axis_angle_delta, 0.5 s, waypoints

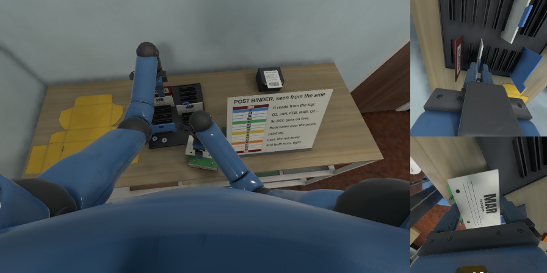R 381 15 97, 0 0 -100, 99 -17 0, 89. L 645 210 135, 0 0 -100, -99 -14 0, 15. Base. Head 0 66. Camera 89 0 855, 41 0 -91, 0 -100 0

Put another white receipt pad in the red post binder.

right position: -1.7 -0.8 0.0; rotation: 0.49 0.04 0.87 0.1; gripper: 7.9
left position: -0.1 0.0 -1.2; rotation: -0.69 0.00 0.72 0.7
base: 0.0 0.0 0.0
head: -0.1 -0.2
